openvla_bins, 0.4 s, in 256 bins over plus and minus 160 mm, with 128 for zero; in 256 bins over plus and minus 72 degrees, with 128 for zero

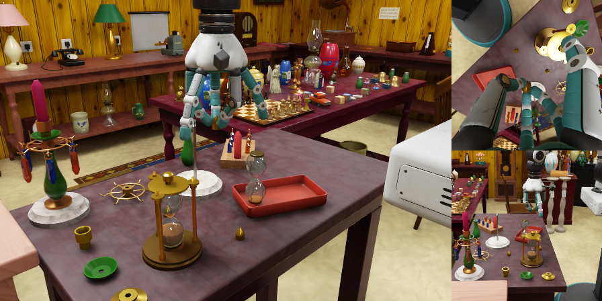R -16 -57 673, -1 93 37, -66 -28 70, 13, tips 0 -14 145, 89 -29 145, 8 11 146, -9 12 146, -89 -29 145. Camera 433, 0 -93 -37

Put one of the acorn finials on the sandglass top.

117 99 103 129 59 100 0 128 128 128 128 128 128 128 128 128 128 128 128 128 128 128
